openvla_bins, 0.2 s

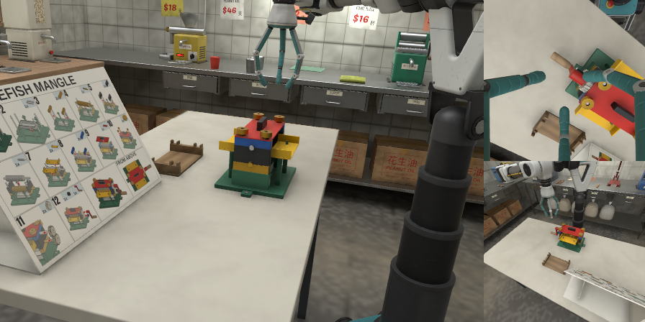R 97 -217 1175, -6 94 34, -19 32 -93, 60, tips 0 -37 200, 31 18 200, -31 18 199. Base. Camera 413, 6 -94 -34

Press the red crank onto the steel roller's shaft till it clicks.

done
